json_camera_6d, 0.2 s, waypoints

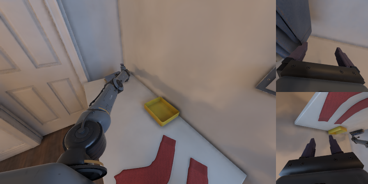R 312 358 234, 11 -5 99, -99 -8 10, 46. L -186 -272 1078, -30 -49 82, -4 -85 -52, 93. Base. Head 80 38. Camera 598, 0 -79 -62
{"right": {"position": [0.312, 0.358, 0.234], "rotation": [-0.075, 0.996, 0.057, -0.992, -0.080, 0.101], "gripper": 0.046}, "left": {"position": [-0.186, -0.272, 1.078], "rotation": [-0.953, 0.192, -0.236, -0.043, -0.852, -0.521], "gripper": 0.093}, "base": [0.000, 0.000, 0.000], "head": [1.396, 0.663]}

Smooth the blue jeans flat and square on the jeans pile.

{"right": {"position": [0.312, 0.358, 0.234], "rotation": [-0.074, 0.996, 0.057, -0.992, -0.080, 0.101], "gripper": 0.046}, "left": {"position": [-0.185, -0.268, 1.081], "rotation": [-0.952, 0.192, -0.237, -0.043, -0.853, -0.520], "gripper": 0.094}, "base": [0.000, 0.000, 0.000], "head": [1.396, 0.663]}
